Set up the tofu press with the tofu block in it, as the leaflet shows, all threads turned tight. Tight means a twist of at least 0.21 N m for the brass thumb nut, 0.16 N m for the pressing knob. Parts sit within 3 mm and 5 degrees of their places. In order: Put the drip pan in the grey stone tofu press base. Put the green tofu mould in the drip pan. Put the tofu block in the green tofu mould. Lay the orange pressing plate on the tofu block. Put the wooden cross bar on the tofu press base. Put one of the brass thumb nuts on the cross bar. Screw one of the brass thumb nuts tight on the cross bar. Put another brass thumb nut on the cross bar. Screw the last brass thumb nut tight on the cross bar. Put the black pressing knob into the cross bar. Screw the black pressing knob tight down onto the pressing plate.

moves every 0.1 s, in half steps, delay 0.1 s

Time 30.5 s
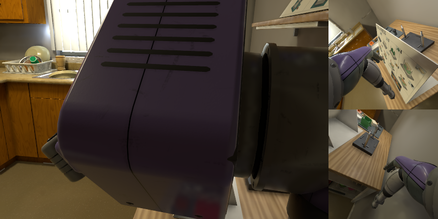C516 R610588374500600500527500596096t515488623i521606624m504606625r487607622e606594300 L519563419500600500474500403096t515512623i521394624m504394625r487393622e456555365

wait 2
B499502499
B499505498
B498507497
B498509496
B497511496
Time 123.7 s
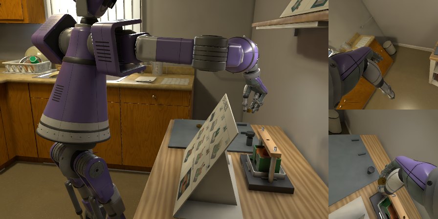C516 R587574500481598490584522550021t515530624i524564625m507566625r490543556e528515433 L452559633500600500438500421096t515512623i521394624m504394625r487393622e375553606

R531506430502464496500
R521506422502464496500e482512477
R512506419502464496500e478516475 Le500500500
R502504416504466496500
R498498408508466493500
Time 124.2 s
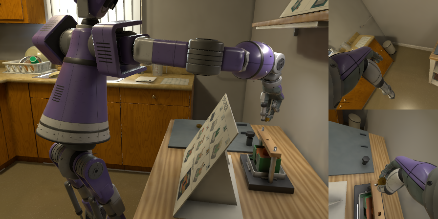C516 R594576479488598487563518576021t515530624i524564625m507566625r490543556e522518427 L452558633501600500438501421096t515512623i521394624m504394625r487393622e375553606

R487508403508466493500
R483500401512466493500
R477500401512466493500
R473500404512468493500
R471506406510468493500
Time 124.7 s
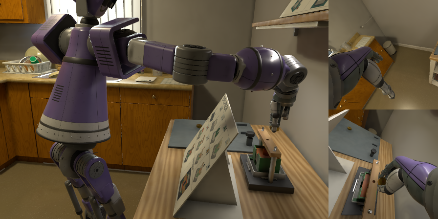C516 R590576452497600494536506593021t515530624i524564625m507566625r490543556e513522419 L452559633500600500438500421096t515512623i521394624m504394625r487393622e375553606

R474510418510468493500
R485508451506480498500
hold
R500500500t502518495i499491498m499491497
Rt501514496i499492498m499493497
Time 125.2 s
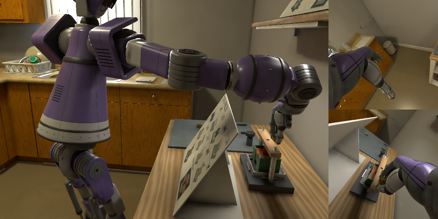C516 R586578438500600501519499598021t515530624i524564625m507566625r490543556e512523418 L452559633500600500438500421096t515512623i521394624m504394625r487393622e375553606

R500502500
R500514504498500500500
R500526506
R500526504
R500522500
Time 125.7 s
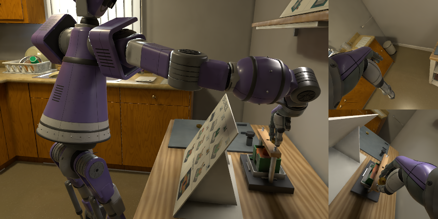C516 R586582439500600499519501598021t515529624i524564626m506566625r490543556e512524419 L452559633500600500438500421096t515512623i521394624m504394625r487393622e375553606

R500512500
hold
hold
R500506500
R500512500
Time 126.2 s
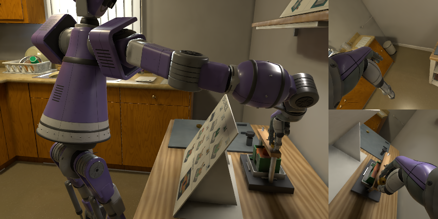C516 R586584439500600499519501598021t515529624i524564626m506566625r490543556e513525419 L452559633500600500438500421096t515512623i521394624m504394625r487393622e375553606

hold
R500502500
hold
R500502500t501515496
Rt501517494i498491497m500492497
R500502500500510500500e487510493
R500500500500528502500
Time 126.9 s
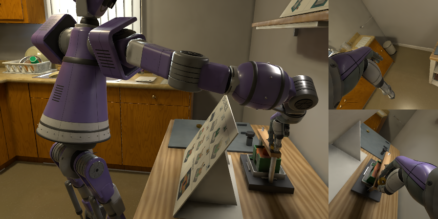C516 R586585439500600499522501598021t515529624i524564625m506566625r490543556e512526418 L452559633500600500438500421096t515512623i521394624m504394625r487393622e375553606

R500502500500560502500t501516496i499492498
R500502500500588500500t502513497i499493498m500494498
R498500500502590500500t501512498i499495499m500495499
R500500500502580500500t502513496i499494498m500494498e454468473
R500500500500576500500t502515496i499492498m500492498
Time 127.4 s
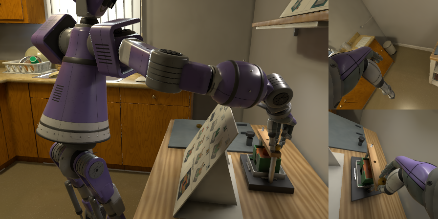C516 R586585440499600499580501560021t514529624i524564626m506567625r490543556e497522409 L452559633500600500438500421096t515512623i521394624m504394625r487393622e375553606

R500500502500568500500e489454493
R498502502502566500500e494474496
R498502502502568502500t502514496m500492497e498496500
R500504502500568502500
R500504502500580502500e519516509
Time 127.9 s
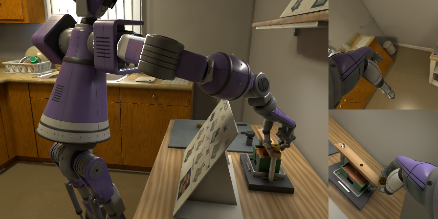C516 R586585440500600500600500492021t514530624i524564626m506567625r490543556e496516408 L452559633500600500438500421096t515512623i521394624m504394625r487393622e375553606

R500504500500596502500
R500506500500604502500
R500506500498606504500
R500506500498606504500e580508553
R500506500498606504500
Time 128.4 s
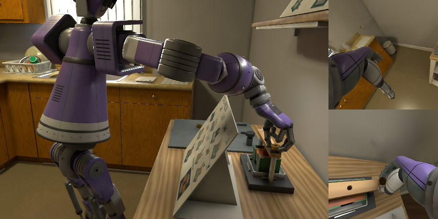C516 R587585440501600501558500419021t514529624i524564626m507566625r490543556e511519417 L452559633500600500438500421096t515512623i521394624m504394625r487393622e375553606

R500506500500606504500
R500506500500606504500
R500506500500606506500t504515496i498493498m500493498
R500506500500604506500
R500504500500578504500
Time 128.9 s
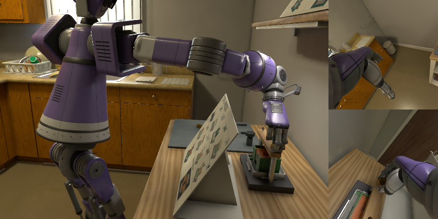C516 R587585439501600500463501407021t515529624i524564625m507566624r490543556e529516436 L452559633500600500438500421096t515512623i521394624m504394625r487393622e375553606

R500504502500536502500
hold
hold
Rt503514496
R496504500500496502500t501507498i500497499m500497499
R494502498500484502500t500499500i500501500m500500501
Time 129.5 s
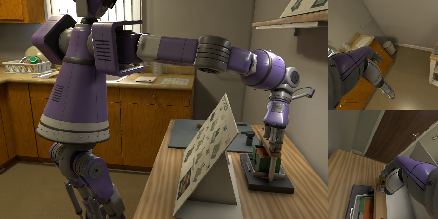C516 R587585439501600499450500413022t515528624i524564626m507566624r490543556e531516438 L452559633500600500438500421096t515512623i521394624m504394625r487393622e375553606

R494502498502450502500m500501500
R494502498502418502500t499499500i500502500m500502500
R494502500502402500500t499499500i500502500m500503500e445512432
R496500500502398500500i500503500
R498500500502400500500m500501500
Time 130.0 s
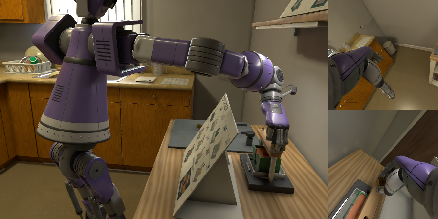C516 R586585439500600500519500402028t515525625i524567626m507569625r490543556e519518424 L452559633500600500438500421096t515512623i521394624m504394625r487393622e375553606

R498500500500398500500m500499500e428508441
R498500500500398498500
R498500500502402498500
R498498498502398500500t500499500i500501500r500498504e433498463
R500498500502402500500m500501500r500499505
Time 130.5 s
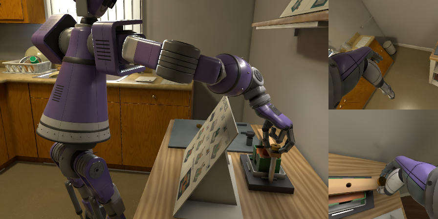C516 R586585439500600500587500450029t515525625i524569626m507568625r490543556e501518410 L452559633500600500438500421096t515512623i521394624m504394625r487393622e375553606

R500498500502408498500r500499505
R500498500502416498500
R502498498502426498500e500472500
R504496496502434498500
R504498498502438498500m500499500
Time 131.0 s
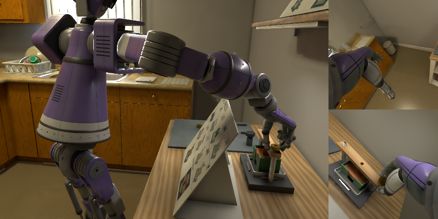C516 R586586439499600499596501528030t515524625i524570626m507569625r490541561e496513408 L452559633500600500438500421096t515512623i521394624m504394625r487393622e375553606

R502500500500432498500
R500500500500428498500r500500501
R500500502500414498500r500499503
R500502502500406500500m500501500r500499503
R500502502500400500500
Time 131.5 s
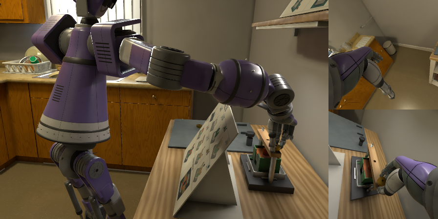C516 R586585439500600500546500589030t515524625i524569626m507569625r490540564e506524414 L452559633500600500438500421096t515512623i521394624m504394625r487393622e375553606

R500502502500410498500r500500501
R502498502500446498500r500500501
Rr500500501
hold
hold
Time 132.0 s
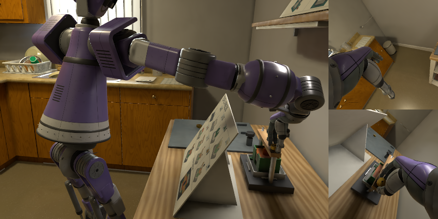C516 R586585439500600501505499600031t515524625i524569626m507569625r490540565e518523423 L452559633500600500438500421096t515512623i521394624m504394625r487393622e375553606

R500502498498504500500t500504500i500496500m500497500
R500500500500508500500t500506500i500494500m500495500
R500500498500516500500i500494500
R500500500500526500500t500500499i500499500m500495500
R498502498498558502500t501506498i499497499m499498499
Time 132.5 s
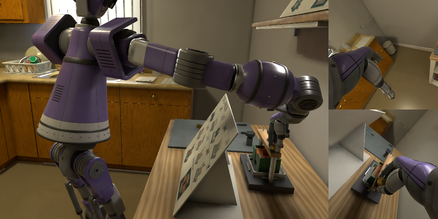C516 R586585439500600500514500599024t515526625i524565626m507566625r490540566e514524420 L452559633500600500438500421096t515512623i521394624m504394625r487393622e375553606

R498502498498590502500t502512497i499494498m499496498r500501498
R498498496500596500500t502517496i499492498m499494497r500500497e418488450
R500498496502592500500t502515497r500500497
R502498498502580500500t501513497m500492497r500500497
R500498498500568498500i498491497r500500497
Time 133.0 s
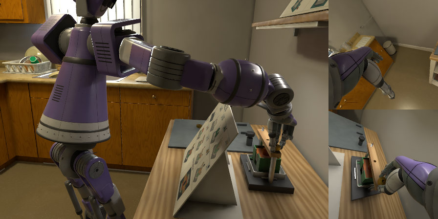C516 R586586439499600500583501555022t516529624i524565626m506566625r490540562e498517409 L452559633500600500438500421096t515512623i521394624m504394625r487393622e375553606

R500498498500564500500r500500497e496448498
R500498498500560500500r500501497e498476500
R498500498500562500500
R498500498500566500500e504506502
R498502498500578502500r500501498
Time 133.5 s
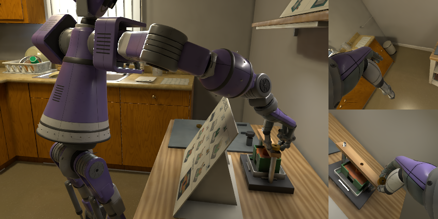C516 R586586440500600500600500498022t515529624i524565626m506566625r490541558e497511409 L452559633500600500438500421096t515512623i521394624m504394625r487393622e375553606

R498502498500594502500
R498502496498604502500e552520526
R498502496498608502500
R498502496498608502500
R498502496498608504500
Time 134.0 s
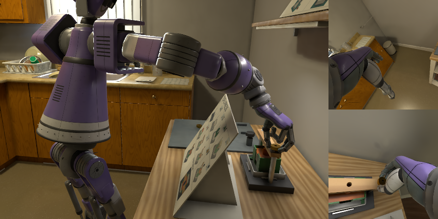C516 R586585440501600501564500423022t516529625i524565625m506565625r490542556e512515418 L452559633500600500438500421096t515512623i521394624m504394625r487393622e375553606

R498502496498608504500
R498502498498610502500
R496502498498608502500t499515495i499493498m500495498r500501499
R496502498498604502500
R498502498500568502500
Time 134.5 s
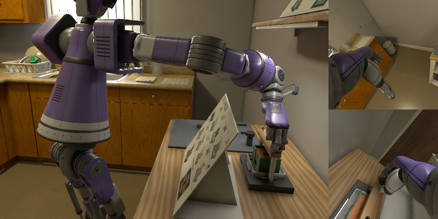C516 R586585439501600500468500405022t516527624i524564625m506564625r490543556e529516436 L452559633500600500438500421096t515512623i521394624m504394625r487393622e375553606

R496502500500526502500
R496500500
hold
Rt500512497i499496499m500496499
R496500500500492500500t500505499i500498499m500499499
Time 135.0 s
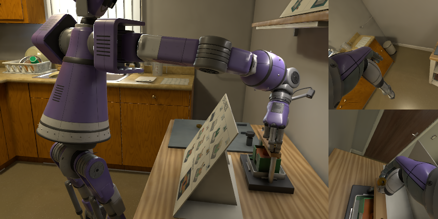C516 R586585439500600500449500414022t515527624i524563625m507565625r490543555e531516439 L452559633500600500438500421096t515512623i521394624m504394625r487393622e375553606

R496500498500484500500t500499500i500501500m500501500
R496500498502452500500t500499500i500501500
R498502498502418500500t499499500i500502500m500502500
R498502500502402500500t499499500i500502500m500502500e449502435
R500500500502398498500m500502500
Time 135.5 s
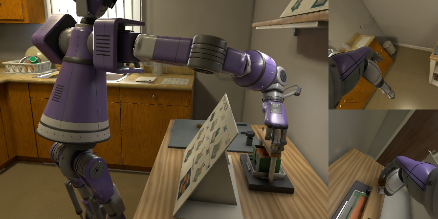C516 R586585439500600500509500400028t515524625i524566625m507567624r490543555e523516428 L452559633500600500438500421096t515512623i521394624m504394625r487393622e375553606

R500500502502400498500
R500498502502400498500t499500500e430498441
R500498502502400498500i500501500r500499501
R500498502502396498500t500501500
R500498502502396498500r500500501e431490459
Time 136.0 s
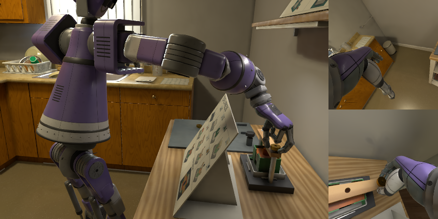C516 R586585439499600500580501440030t515524625i524568625m507568625r490542556e506514413 L452559633500600500438500421096t515512623i521394624m504394625r487393622e375553606

R500498502502398498500
R500498502502410496500
R500496500502422496500
R502496500502430498500
R502496500502436498500
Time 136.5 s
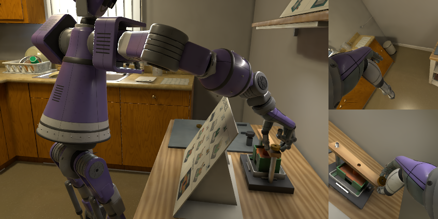C516 R586586439499600499599501516030t515524625i524570625m507568625r490543556e498509409 L452559633500600500438500421096t515512623i521394624m504394625r487393622e375553606

R502496500502440496500i499497499
R502498498502438498500
R500500500500436498500
R500500502500426498500
R500500502500412500500i500498500
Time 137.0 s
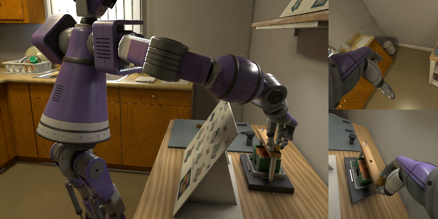C516 R586585439500600500571500570029t515524625i523568625m507568625r490543556e500519410 L452559633500600500438500421096t515512623i521394624m504394625r487393622e375553606

R500502502500402500500
R500504502500398498500
R500500500500420498500
R502496500500458498500
Ri500501500
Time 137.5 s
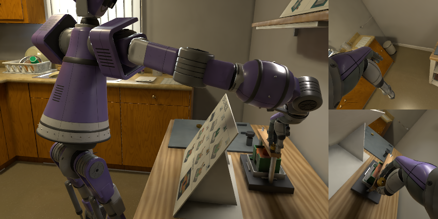C516 R586585439501600501505499600028t515524625i524567625m507568625r490543556e518522423 L452559633500600500438500421096t515512623i521394624m504394625r487393622e375553606

hold
hold
hold
R500500500498504500500t500503500m500499501r500497510
R500500500498508500500t500506500i500497501m500496501
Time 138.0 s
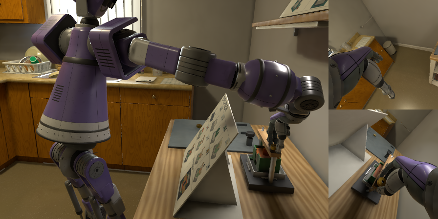C516 R586585439500600500506500600028t515525625i524568625m507568625r490542559e517522423 L452559633500600500438500421096t515512623i521394624m504394625r487393622e375553606

R498500500500514500500t500506500
R498500500500526502500t500503500i500498500
R500502498500560502500t501506498m500498498r500500499
R500502498500590502500t503512496i499497498m499495497r500500497
R498498498500596500500t503516495i499494498m499494497
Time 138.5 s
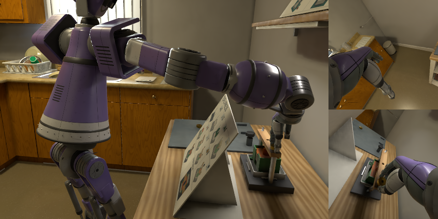C516 R586586439499600499556502583022t514530624i524567625m506566625r490540564e506522414 L452559633500600500438500421096t515512623i521394624m504394625r487393622e375553606

R498498498500590500500t503514496i499493498m500493498r500500497
R500496500502580498500t503512497i499492498m500493498r500500497
R500496500502566498500r500500497e485440493
R500496500500558500500t502512497r500500497
R498498502500556500500e504456506
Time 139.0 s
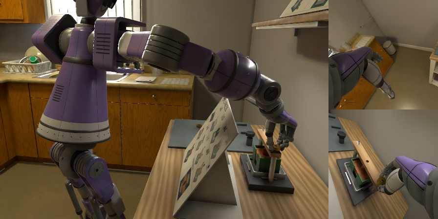C516 R586586439499600499594501535021t516529624i524567625m506565625r490540560e499507410 L452559633500600500438500421096t515512623i521394624m504394625r487393622e375553606

R498498504502556500500r500501497
R498498502502556500500e502504500
R498500502500568502500
R498500500500584502500r500501499
R500502500500598502500e539528519
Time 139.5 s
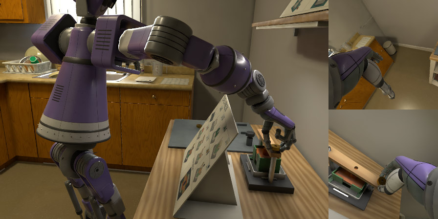C516 R586586439500600500596500473021t515530624i524567625m506565625r490541557e501507411 L452559633500600500438500421096t515512623i521394624m504394625r487393622e375553606

R500502500498606502500
R500502500498610502500m500495498r500501499
R500502500498610502500
R500502498498612504500
R500502498500608504500
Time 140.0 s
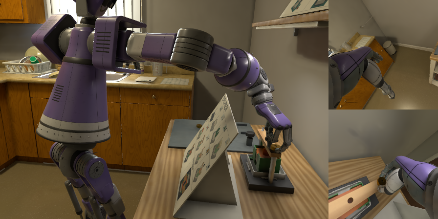C516 R586585439501600501529500404021t515528624i524565625m506564624r490543556e519513423 L452559633500600500438500421096t515512623i521394624m504394625r487393622e375553606

R500502498498610504500
R500502498498610504500
R500500498500588504500
R498500498500546502500
hold
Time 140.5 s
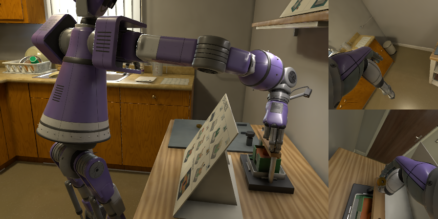C516 R586585440501600500450501414021t513528624i523565625m506564624r490543556e531516438 L452559633500600500438500421096t515512623i521394624m504394625r487393622e375553606

R498500498t504515496i499496499m500496499
hold
R498500498500498502500t502509498i500497499m500498499
R498500498500494502500t500501500i500499500m500499500
R498500496500472502500t500499500i500501500m500501500
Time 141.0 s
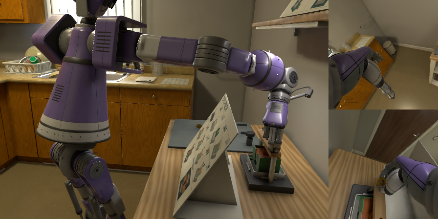C516 R586585440501600500451500413022t514527624i524565625m506564625r490543556e531516438 L452559633500600500438500421096t515512623i521394624m504394625r487393622e375553606

R498502496500436502500t500498500m500502500
R498502498500410500500t500499500i500502500m500503500e458492441
R498500500502402500500t500499500
R498500500502400500500i500500499
R498498500500400500500i500499500
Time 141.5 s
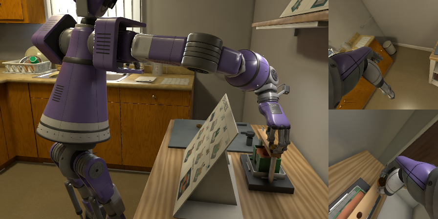C516 R586586439500600500537500407028t514524625i523567624m506567625r490543556e519513423 L452559633500600500438500421096t515512623i521394624m504394625r487393622e375553606

R498498500500402500500e432486445
R500500500502402498500i500501501m500501500r500499503
R500500500502400498500
R498500500502400500500r500499503
R498498500502408500500i500501500m500501500r500499505e454482477
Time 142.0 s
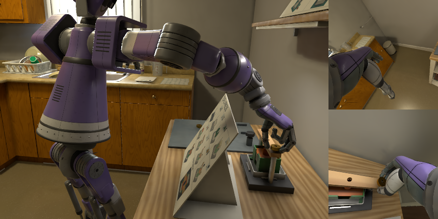C516 R586586439499600499597501474029t514524625i524569626m506568625r490541559e502508412 L452559633500600500438500421096t515512623i521394624m504394625r487393622e375553606

R500498498502422498500
R502498500502432498500
R502498498502440498500
R504498496502446498500
R504498496500450498500t501500500r500500501
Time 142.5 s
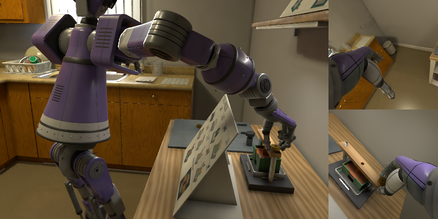C516 R586586439500600500596500529030t514524625i524569625m506569625r490541563e499504410 L452559633500600500438500421096t515512623i521394624m504394625r487393622e375553606

R502500498500446500500r500500502
R500502500500436500500
R500502502500426500500r500500502
R500502502500414500500
R500502502500404498500
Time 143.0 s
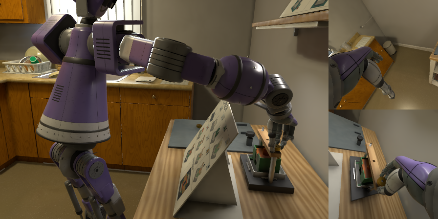C516 R586586439499600500559501581030t515524625i524569625m506569625r490541566e503520412 L452559633500600500438500421096t515512623i521394624m504394625r487393622e375553606

R500502502500402498500
R502500502500416498500
R502498502500456500500
R500498500498486500500
hold
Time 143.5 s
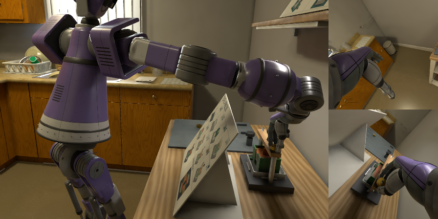C516 R586585439500600501504499600030t515524625i524569625m506569625r490541566e518521423 L452559633500600500438500421096t515512623i521394624m504394625r487393622e375553606

hold
R502502500498506500500t500506500i500496500m500496500
R500500500500510500500i500495500
R498500498500514502500t500506500i500495500m500496500
R500500498500526502500t500503499i500499500m501500500
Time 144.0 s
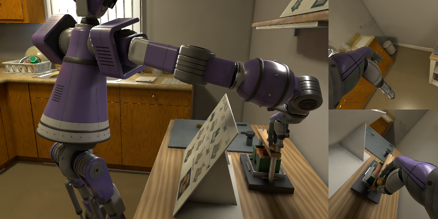C516 R586585439500600500511500599024t514527625i524566626m506566625r490541566e516522421 L452559633500600500438500421096t515512623i521394624m504394625r487393622e375553606

R500502498500558502500t501508498i499497499m500497499r500500499
R498502498498590500500t502513496i499495498m500494498r500500497
R498498496500598500500t503515496i499492498m499493498
R500498496500592500500i499492498m499493497r500500497e441460466
R500498498500578500500m500492497r500500497
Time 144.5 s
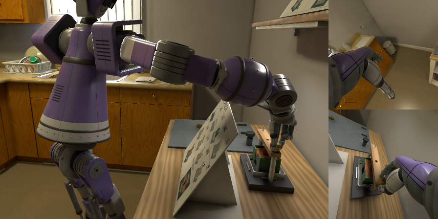C516 R586586439499600499575502566022t515530624i524567626m506566625r490541563e500517410 L452559633500600500438500421096t515512623i521394624m504394625r487393622e375553606

R500498500502566498500i498491497
R500498500502556498500r500500497
R500498500500552500500e509448511
R498498502500550502500t501513496m500494498r500501497
R498498500502550502500e502496502
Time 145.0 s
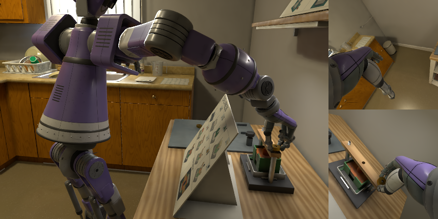C516 R586586439499600499598501517022t515530624i524566625m506566625r490541558e500502411 L452559633500600500438500421096t515512623i521394624m504394625r487393622e375553606

R498500500502554502500
R498502500500572502500r500501499
R498502500498592502500t502512497r500501499
R500502500498602502500t502513497e546530523
R500502498498608502500
